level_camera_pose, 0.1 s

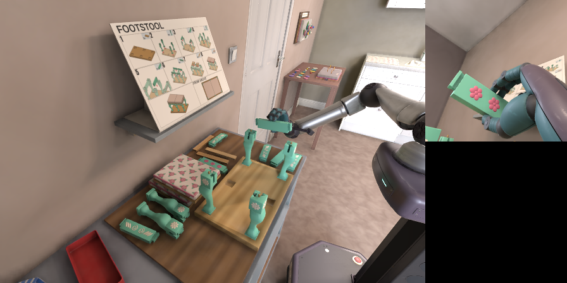R 247 403 742, -68 0 -74, -15 -98 13, 33, tips 16 21 124, 24 70 125, 6 70 125, -10 43 56, -22 42 51. Base. Camera 659, 1 55 84, 100 -1 0
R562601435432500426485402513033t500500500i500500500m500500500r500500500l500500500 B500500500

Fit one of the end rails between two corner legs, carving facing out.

R561603433443499418493400506018t502518496i499490497m499493498r500499500
